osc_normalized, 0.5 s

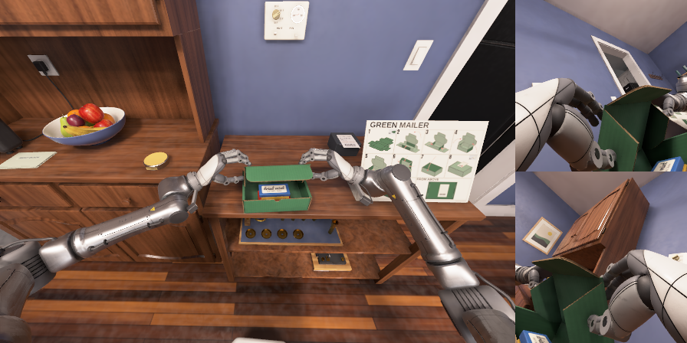R 649 -125 946, 19 88 -43, 23 39 89, 33, tips 15 29 134, 25 78 135, 6 78 134, -11 73 132. L 624 88 946, 40 -80 -44, -32 32 -89, 45, tips 14 -21 134, 24 -81 135, 6 -82 135, -11 -82 131. Base. Camera 165 6 1356, 74 5 -67, 7 -100 0

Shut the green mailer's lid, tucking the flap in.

[-0.050, -0.038, -0.036, -0.383, 0.052, -0.061, 0.16, -0.006, -0.047, 0.000, 0.000, 0.022, 0.006, 0.000, 0.016, 0.004, 0.000, 0.032, 0.000, -0.058, 0.020, -0.043, 0.355, 0.129, 0.052, 0.01, -0.001, 0.023, -0.001, 0.000, -0.010, 0.000, 0.000, -0.006, 0.000, 0.000, -0.010, 0.000, 0.000, 0.000, 0.000]
